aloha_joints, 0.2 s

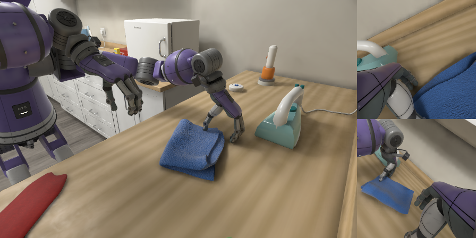R joints 138 7 -87 102 63 -83 82, 499 139 149, 14 4 -99, 95 28 15, 60, tips 15 9 124, 21 84 125, 4 84 125, -12 85 121. L joints 99 43 -43 63 52 -84 27, 659 366 23, -16 -13 -98, -94 -30 19, 75, tips 15 1 124, 21 -90 126, 4 -87 125, -13 -90 122. Torso joints 359. Camera 907 -120 371, -57 66 -49, 76 65 -1
[1.732, 0.750, -0.744, 1.108, 0.908, -1.470, 0.469, 0.78, 0.015, 0.001, 0.124, 0.021, -0.090, 0.126, 0.004, -0.087, 0.125, -0.013, -0.090, 0.122, 2.413, 0.122, -1.527, 1.781, 1.093, -1.445, 1.423, 0.63, 0.015, 0.009, 0.124, 0.021, 0.084, 0.125, 0.004, 0.084, 0.125, -0.012, 0.085, 0.121, 0.359]

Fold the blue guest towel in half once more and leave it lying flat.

[1.742, 0.736, -0.747, 1.073, 0.904, -1.459, 0.452, 0.84, 0.015, 0.004, 0.123, 0.021, -0.090, 0.126, 0.004, -0.094, 0.125, -0.013, -0.091, 0.122, 2.413, 0.122, -1.527, 1.779, 1.093, -1.444, 1.422, 0.63, 0.015, 0.009, 0.124, 0.021, 0.084, 0.125, 0.004, 0.084, 0.125, -0.012, 0.085, 0.121, 0.359]
